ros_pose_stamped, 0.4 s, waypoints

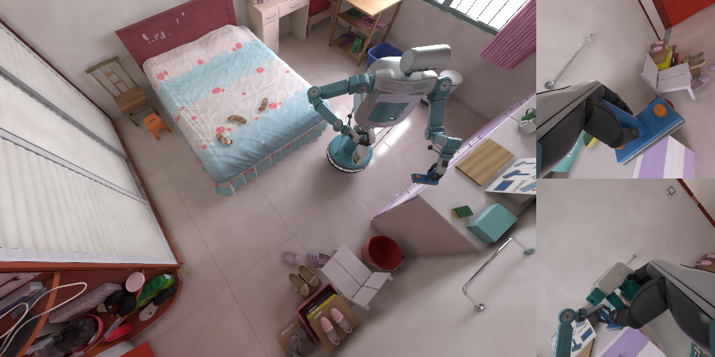R 449 -190 1088, 4 100 1, 100 -4 8, 33, tips 14 20 124, 19 74 125, 4 63 124. L 609 209 939, 7 -1 -100, -100 6 -7, 21, tips 15 -26 124, 20 -63 125, 4 -62 125. Base. Camera 1205 -725 2123, -40 -7 -91, -8 100 -4
right_pose: {position: {x: 0.4492, y: -0.1903, z: 1.0878}, orientation: {x: -0.487, y: -0.510, z: -0.531, w: 0.470}}
right_gripper: {position: 0.0328}
right_thumb: {thumb_x: 0.0143, thumb_y: 0.0205, thumb_z: 0.1236}
right_index: {index_x: 0.0194, index_y: 0.0736, index_z: 0.1254}
right_middle: {middle_x: 0.0041, middle_y: 0.0631, middle_z: 0.1242}
left_pose: {position: {x: 0.6090, y: 0.2088, z: 0.9388}, orientation: {x: -0.686, y: 0.727, z: -0.026, w: 0.024}}
left_gripper: {position: 0.0213}
left_thumb: {thumb_x: 0.0146, thumb_y: -0.0262, thumb_z: 0.1237}
left_index: {index_x: 0.0202, index_y: -0.0628, index_z: 0.1251}
left_middle: {middle_x: 0.0036, middle_y: -0.0622, middle_z: 0.1252}
base: {forward: 0.0000, left: 0.0000, turn_left: 0.000}

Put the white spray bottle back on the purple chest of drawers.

right_pose: {position: {x: 0.4496, y: -0.1912, z: 1.0887}, orientation: {x: -0.487, y: -0.513, z: -0.531, w: 0.467}}
right_gripper: {position: 0.0179}
right_thumb: {thumb_x: 0.0161, thumb_y: 0.0281, thumb_z: 0.1227}
right_index: {index_x: 0.0201, index_y: 0.0684, index_z: 0.1249}
right_middle: {middle_x: 0.0044, middle_y: 0.0609, middle_z: 0.1234}
left_pose: {position: {x: 0.6093, y: 0.2082, z: 0.9393}, orientation: {x: -0.686, y: 0.727, z: -0.025, w: 0.024}}
left_gripper: {position: 0.0064}
left_thumb: {thumb_x: 0.0156, thumb_y: -0.0582, thumb_z: 0.1107}
left_index: {index_x: 0.0195, index_y: -0.0446, index_z: 0.1188}
left_middle: {middle_x: 0.0047, middle_y: -0.0482, middle_z: 0.1185}
base: {forward: -0.0077, left: 0.0105, turn_left: 0.022}
